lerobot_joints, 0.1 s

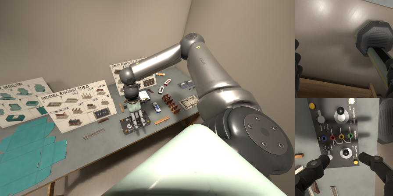R joints 101 38 -114 117 -71 -1 -2, 456 -177 173, 1 -1 -100, -98 19 -1, 44, tips 0 -31 145, 23 102 129, 0 30 147, -23 101 131. L joints 12 145 -26 128 -48 37 -146, 318 484 384, 0 0 -100, 0 -100 0, 126, tips 0 76 145, 23 -74 147, 0 -74 147, -23 -74 147. Torso joints 868. Base. Head -34 49. Camera 119 -43 742, 54 -37 -75, -57 -82 0
{"right_j1.pos": 101.2, "right_j2.pos": 37.8, "right_j3.pos": -114.0, "right_j4.pos": 116.8, "right_j5.pos": -71.2, "right_j6.pos": -0.6, "right_j7.pos": -1.6, "right_grip.pos": 35, "right_thumb_x.pos": 0.0, "right_thumb_y.pos": -31.1, "right_thumb_z.pos": 145.2, "right_index_x.pos": 23.0, "right_index_y.pos": 102.3, "right_index_z.pos": 129.5, "right_middle_x.pos": 0.0, "right_middle_y.pos": 30.2, "right_middle_z.pos": 146.9, "right_ring_x.pos": -23.0, "right_ring_y.pos": 100.7, "right_ring_z.pos": 130.9, "left_j1.pos": 12.4, "left_j2.pos": 145.5, "left_j3.pos": -25.5, "left_j4.pos": 128.3, "left_j5.pos": -47.8, "left_j6.pos": 37.2, "left_j7.pos": -146.4, "left_grip.pos": 100, "left_thumb_x.pos": 0.0, "left_thumb_y.pos": 75.7, "left_thumb_z.pos": 144.9, "left_index_x.pos": 23.0, "left_index_y.pos": -74.1, "left_index_z.pos": 146.5, "left_middle_x.pos": 0.0, "left_middle_y.pos": -74.1, "left_middle_z.pos": 146.5, "left_ring_x.pos": -23.0, "left_ring_y.pos": -74.1, "left_ring_z.pos": 146.5, "t1.pos": 867.6, "forward.pos": 0.0, "left.pos": 0.0, "turn_left.pos": 0.0, "pan.pos": -34.5, "tilt.pos": 48.7}

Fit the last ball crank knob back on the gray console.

{"right_j1.pos": 108.6, "right_j2.pos": 42.6, "right_j3.pos": -117.5, "right_j4.pos": 120.3, "right_j5.pos": -71.1, "right_j6.pos": 3.8, "right_j7.pos": -3.6, "right_grip.pos": 51, "right_thumb_x.pos": 0.0, "right_thumb_y.pos": -43.1, "right_thumb_z.pos": 145.2, "right_index_x.pos": 23.0, "right_index_y.pos": 101.7, "right_index_z.pos": 129.9, "right_middle_x.pos": 0.0, "right_middle_y.pos": 41.2, "right_middle_z.pos": 146.9, "right_ring_x.pos": -23.0, "right_ring_y.pos": 103.7, "right_ring_z.pos": 127.9, "left_j1.pos": 12.2, "left_j2.pos": 145.4, "left_j3.pos": -25.5, "left_j4.pos": 128.2, "left_j5.pos": -47.8, "left_j6.pos": 37.2, "left_j7.pos": -146.5, "left_grip.pos": 100, "left_thumb_x.pos": 0.0, "left_thumb_y.pos": 75.7, "left_thumb_z.pos": 144.9, "left_index_x.pos": 23.0, "left_index_y.pos": -74.1, "left_index_z.pos": 146.5, "left_middle_x.pos": 0.0, "left_middle_y.pos": -74.1, "left_middle_z.pos": 146.5, "left_ring_x.pos": -23.0, "left_ring_y.pos": -74.1, "left_ring_z.pos": 146.5, "t1.pos": 867.6, "forward.pos": 0.0, "left.pos": 0.0, "turn_left.pos": 0.0, "pan.pos": -34.5, "tilt.pos": 48.7}
